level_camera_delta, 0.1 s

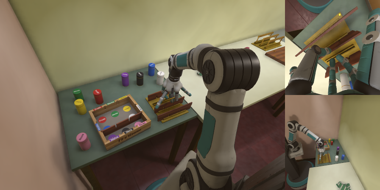R 172 687 657, 0 100 0, -44 0 90, 22, tips 0 -19 146, 112 -37 130, 11 15 147, -11 15 146, -113 -37 129. Base. Camera 786, 1 71 70, 100 -1 0

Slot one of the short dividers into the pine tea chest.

R505502503500500499500t500501500i500500501m500500500r500500500l501500500 B500500500
